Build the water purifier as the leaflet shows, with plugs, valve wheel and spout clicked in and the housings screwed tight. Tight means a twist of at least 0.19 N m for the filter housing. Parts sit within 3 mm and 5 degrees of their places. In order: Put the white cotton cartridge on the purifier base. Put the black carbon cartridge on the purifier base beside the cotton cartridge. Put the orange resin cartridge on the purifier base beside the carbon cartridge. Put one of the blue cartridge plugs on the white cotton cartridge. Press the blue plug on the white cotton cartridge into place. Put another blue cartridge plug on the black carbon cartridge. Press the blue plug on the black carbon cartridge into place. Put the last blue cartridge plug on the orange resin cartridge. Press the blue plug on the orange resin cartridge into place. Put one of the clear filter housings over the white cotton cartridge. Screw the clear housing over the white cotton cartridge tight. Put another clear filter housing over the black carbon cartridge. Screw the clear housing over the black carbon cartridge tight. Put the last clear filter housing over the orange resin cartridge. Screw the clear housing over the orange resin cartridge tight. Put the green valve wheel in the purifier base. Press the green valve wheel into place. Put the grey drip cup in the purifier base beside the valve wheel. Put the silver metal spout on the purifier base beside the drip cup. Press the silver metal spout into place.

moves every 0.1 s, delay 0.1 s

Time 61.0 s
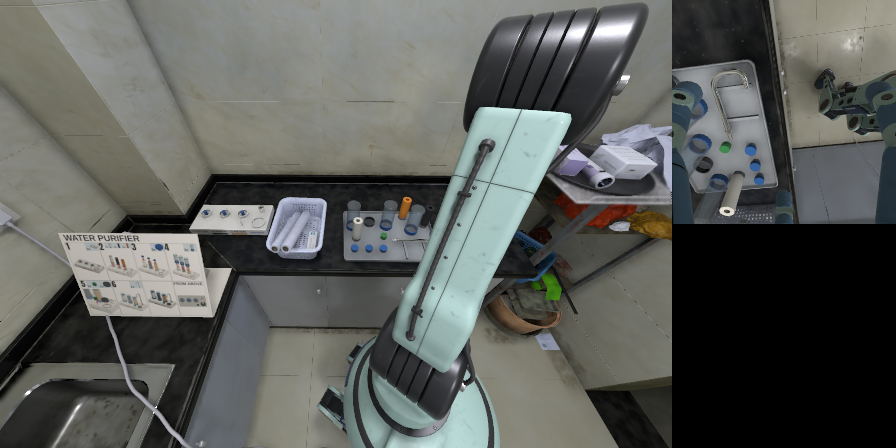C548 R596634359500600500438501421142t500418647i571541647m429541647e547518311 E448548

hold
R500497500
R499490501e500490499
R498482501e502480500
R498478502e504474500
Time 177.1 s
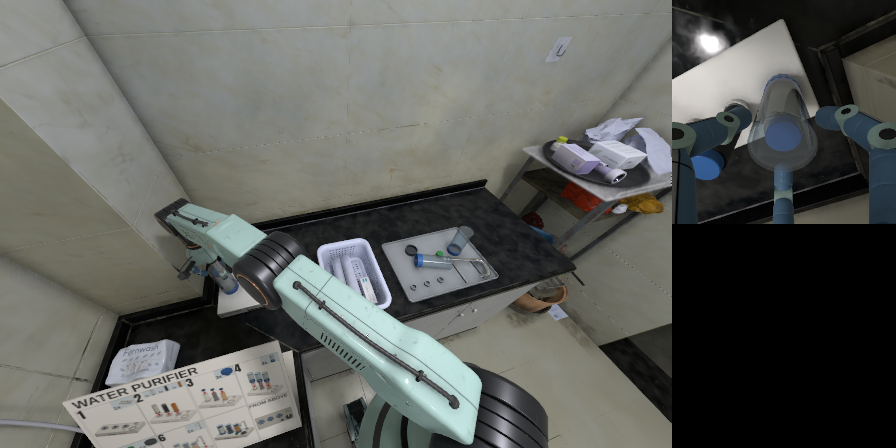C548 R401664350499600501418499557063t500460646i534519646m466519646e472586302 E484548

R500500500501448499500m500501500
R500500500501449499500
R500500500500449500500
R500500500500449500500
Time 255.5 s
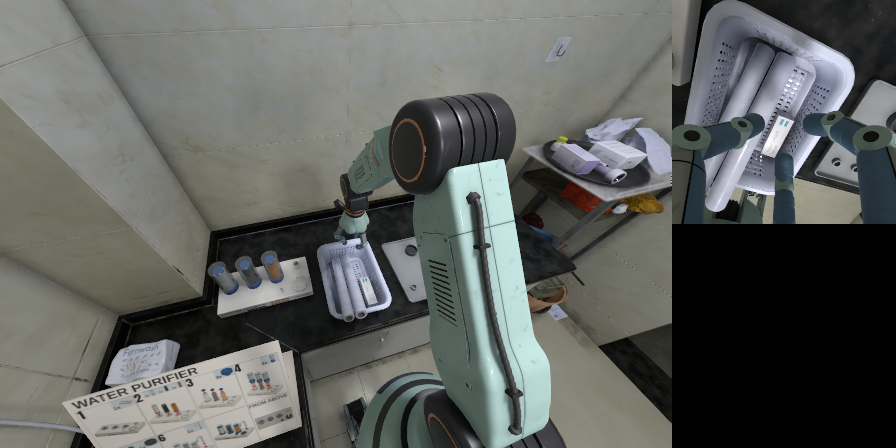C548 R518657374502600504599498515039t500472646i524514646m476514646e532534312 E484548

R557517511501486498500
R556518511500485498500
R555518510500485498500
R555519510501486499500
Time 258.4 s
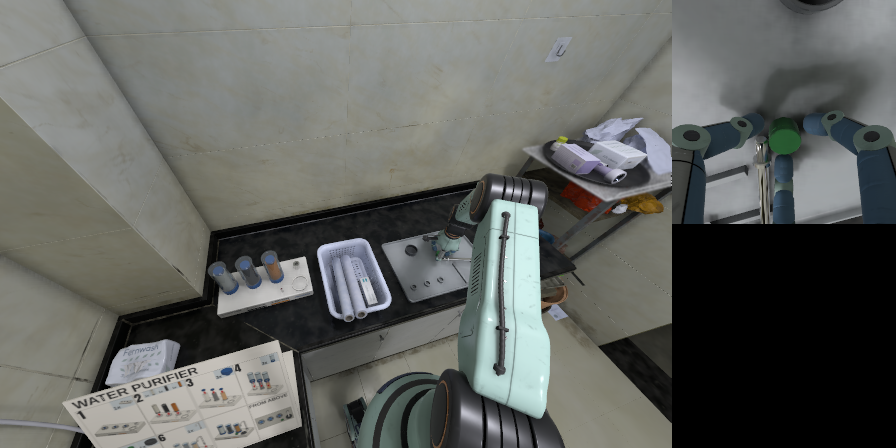C548 R613701391506599509555489583040t500472646i524514646m476514646e582575333 E484548

Rt500511500i490494500m510494500
Rt500502500i497498499m504498499
Rt500504497i493496496m507496496
R500501500t500508495i488493493m512493493
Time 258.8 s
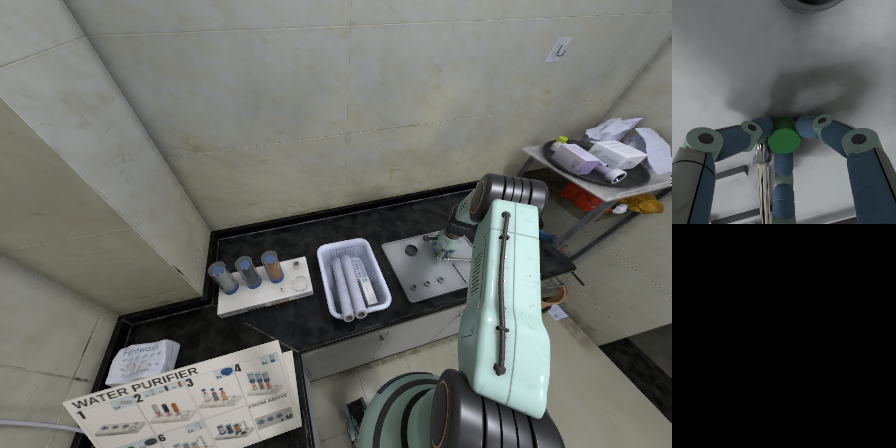C548 R613701391506599509555489583025t500480647i518510647m482510647e582575333 E484548

Rt500510495i487493493m513493493
Rm512494494
hold
hold
R499489500
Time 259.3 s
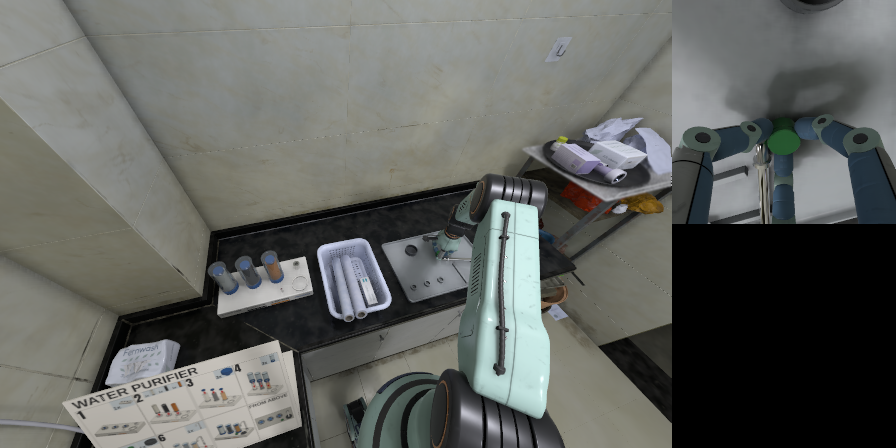C548 R613701390506599509555489583022t500481645i517509646m483509646e582575333 E484548

R497477499500499500500
R488464497500498500500
R477458493500496500500
R462463489499493500500
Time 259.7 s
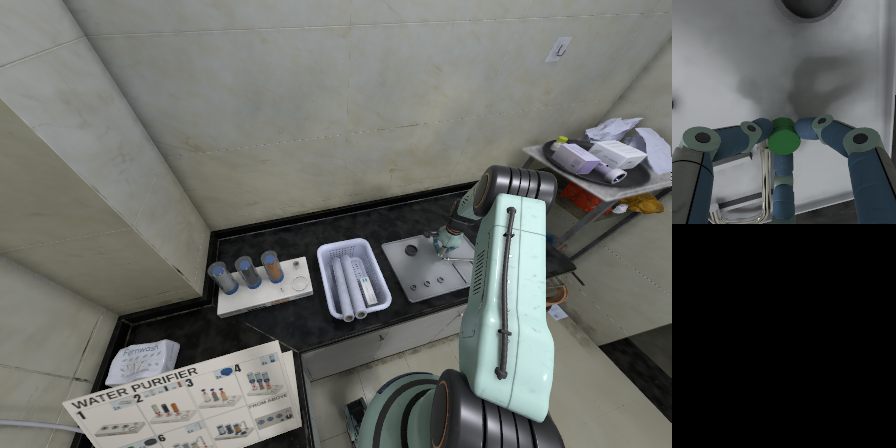C548 R611692390506599509553489584022t500481645i517509646m483509646e580567330 E484548

R450473485499490500500
R444480483499489501500
R442483483499489501500
R442485483499489501500
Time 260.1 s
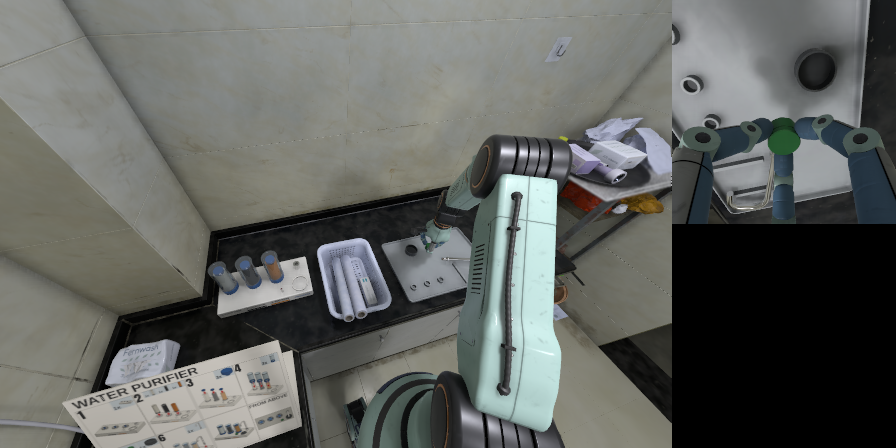C548 R594680385505599510543489589022t500481645i517509646m483509646e568551325 E484548

R442485483499489501500
R442485483499489500500
R442485483499489500500
R442485483499490501500
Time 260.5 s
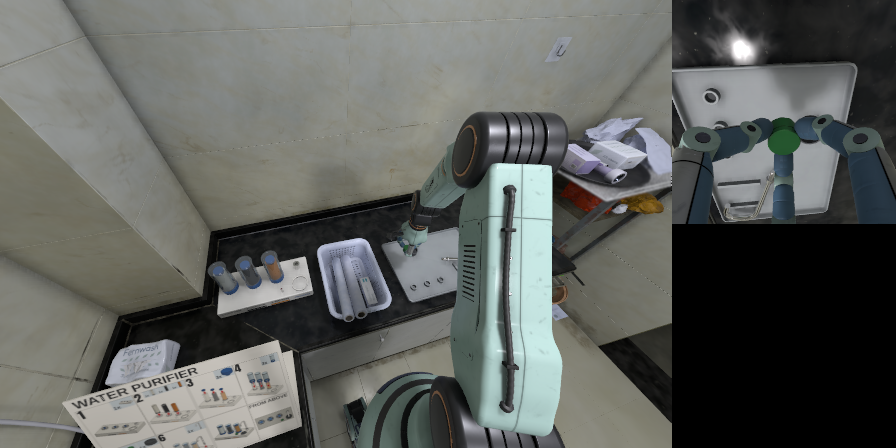C548 R565672377503599509526490596022t500481645i517509646m483509646e554540320 E484548

R442485483499489501500
R442486483500489501500
R442487483500489501500
R441489483499489501500
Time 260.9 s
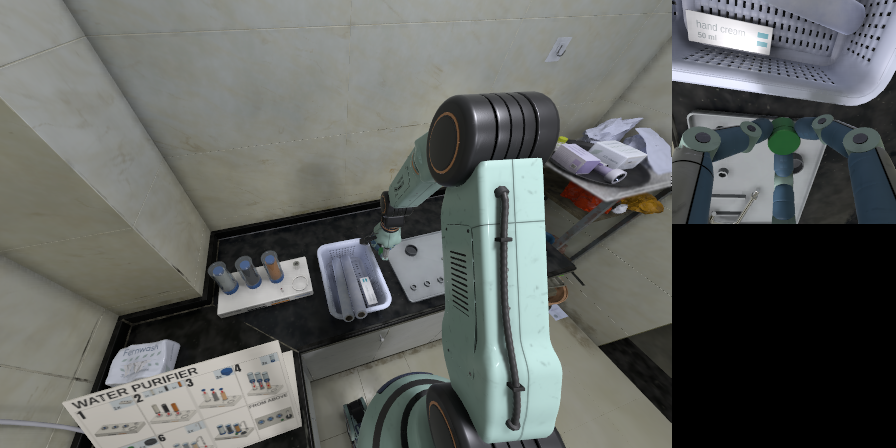C548 R539666369502600510510490599022t500481645i517509646m483509646e541533313 E484548

R440493483499489501500
R441498483500489501500
R441501482500489501500
R441505482500489500500
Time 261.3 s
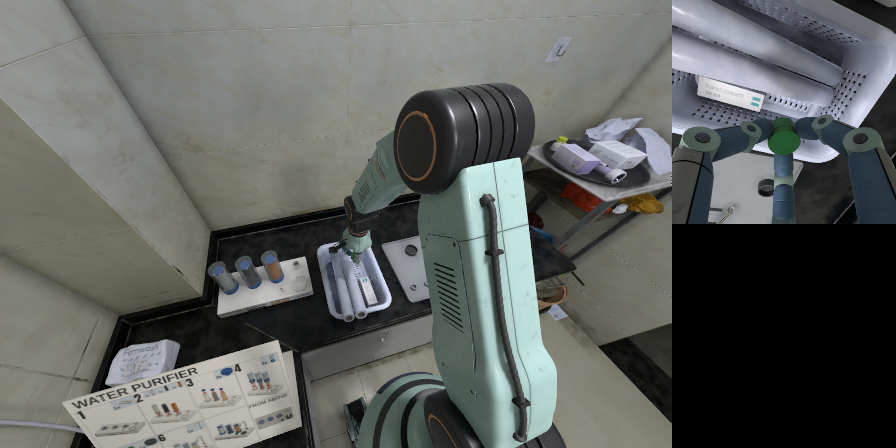C548 R513663362500600510493490599022t500481645i517509646m483509646e530530307 E484548

R440509482500488500500
R441514483500488501500
R442517483500489501500
R443520484500490501500
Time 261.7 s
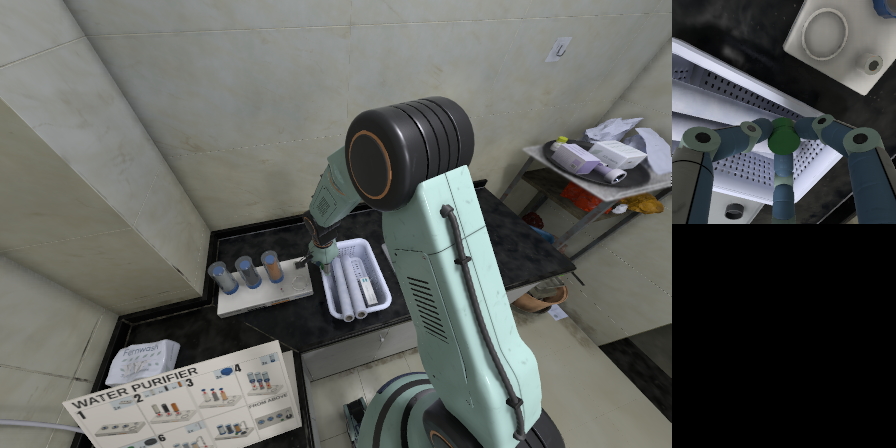C548 R490665355499600510478490597022t500481645i517509646m483509646e516534305 E484548

R445521484500490501500
R448520484500490501500
R452519486501491501500
R464515489501493501500
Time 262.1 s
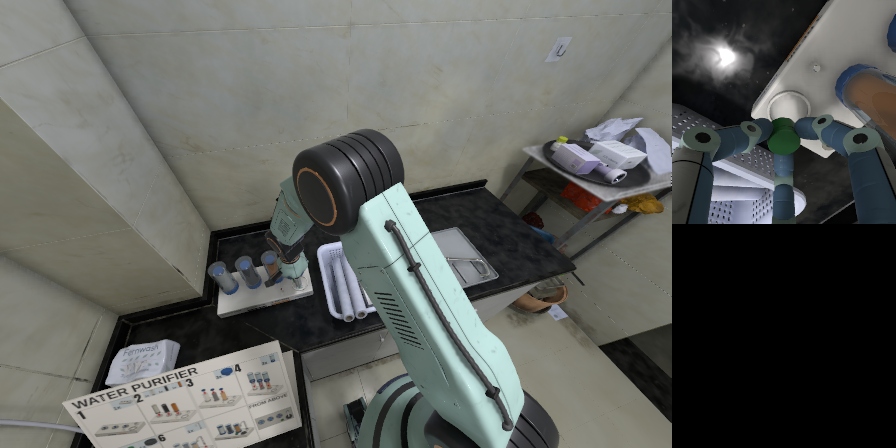C548 R463675347497600509461490592022t500481645i517509646m483509646e501543305 E484548

R476510493500495501500
R488504497
hold
hold
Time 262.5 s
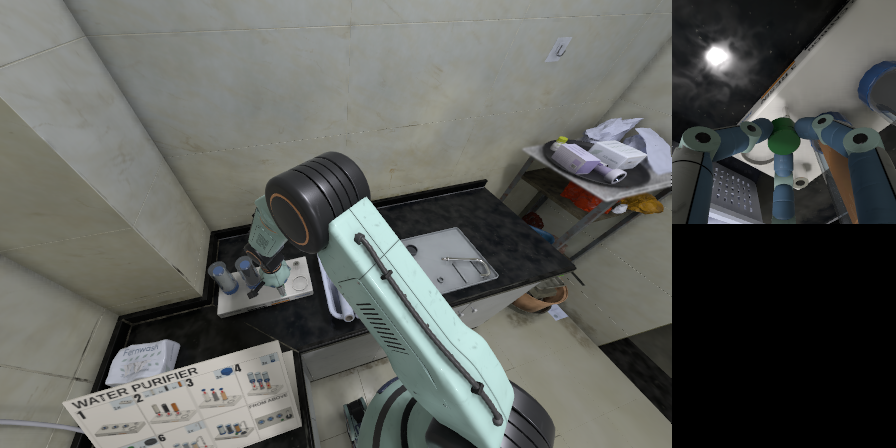C548 R451680343496599509454490588022t500481645i517509646m483509646e494549304 E484548

R501500500
R500501500
R499506502
R499510504
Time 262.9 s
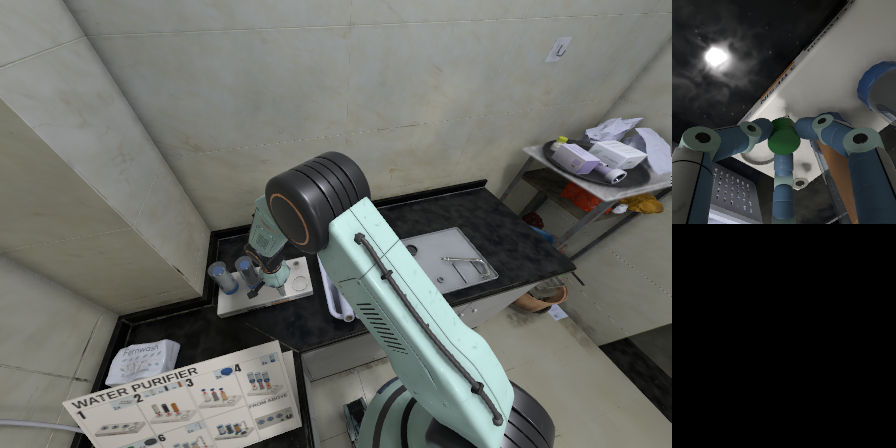C548 R451680343495599509454490588022t500481645i517509646m483509646e494549304 E484548

R499512504
R499511503
R499508502
R500507500
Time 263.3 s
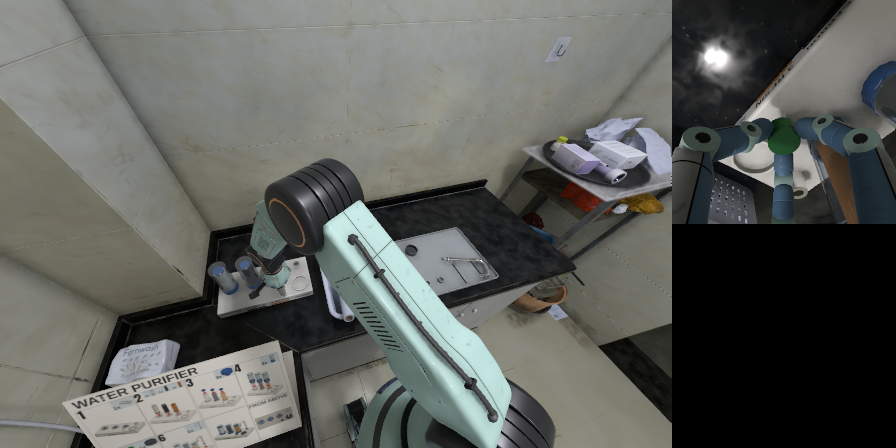C548 R450685345495599509454490588022t500481645i517509646m483509646e492552306 E484548

R500506500t500508497i489493494m511493494
R500505500
hold
hold
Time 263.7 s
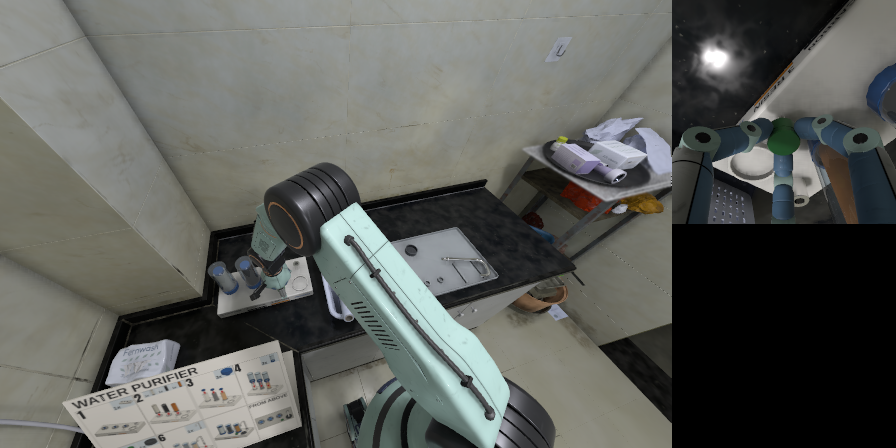C548 R450687345495599509454490588022t500481645i517509645m483509646e492554307 E484548

hold
R500506500
R500510500
hold
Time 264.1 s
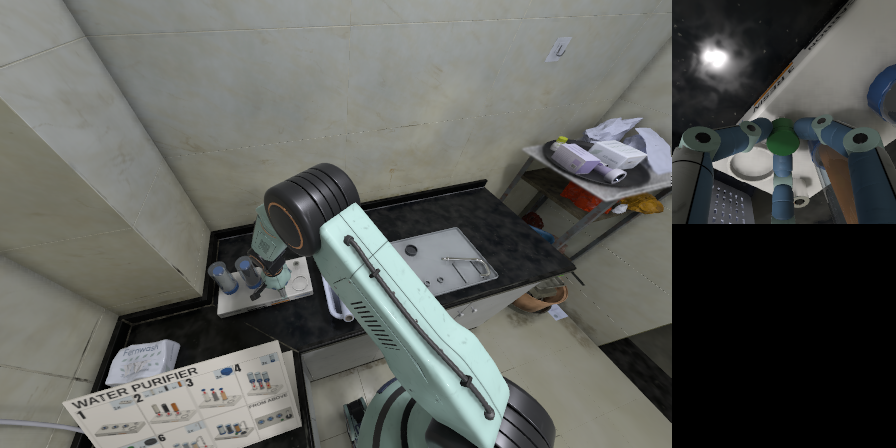C548 R450688345495599510454489588022t500480646i516509645m483509645e491555307 E484548

hold
R500500499
Rt500507497i492495496m509495496
Rt500502499i497498499m503498499
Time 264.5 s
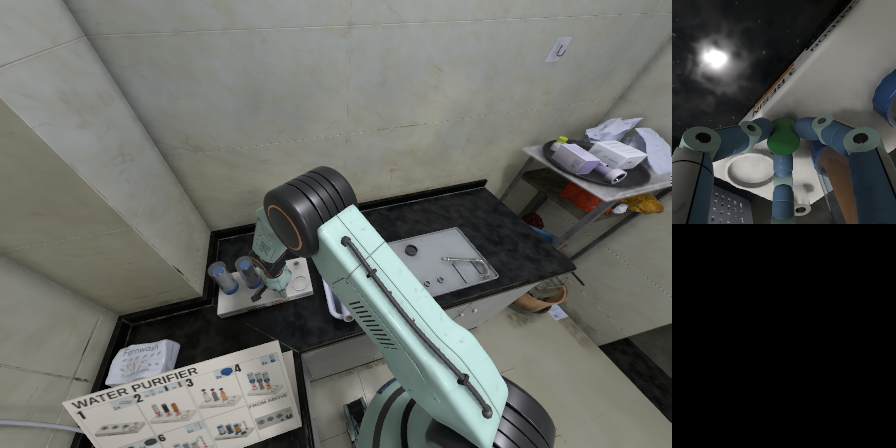C548 R450690345495599509454489588022t500480646i517509645m483509645e491556307 E484548

Rt500499500i501500500m499500500
Rt500496500i503501500m497501500
Rt500496500i503501500m497502500
hold
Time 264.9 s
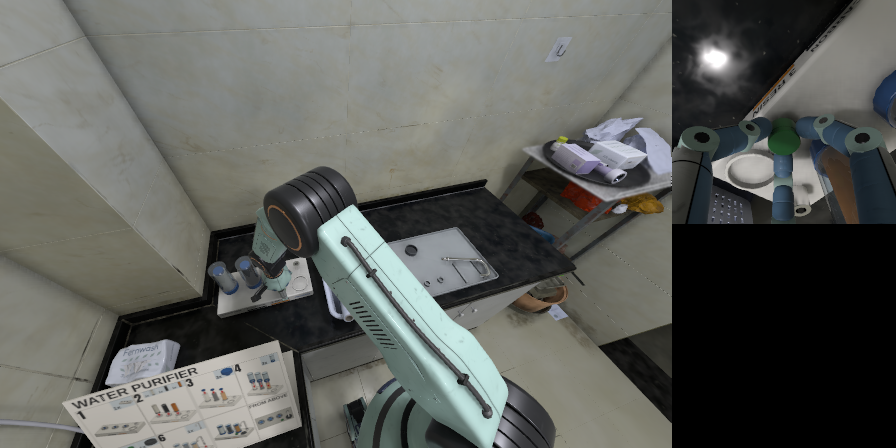C548 R450690345495599509454489588026t500479646i518510646m481510646e491556307 E484548

hold
Rt500498500i502502500m498501500
R500499500t500498501i502502501
R500494500i502502501m498502501
R500489500
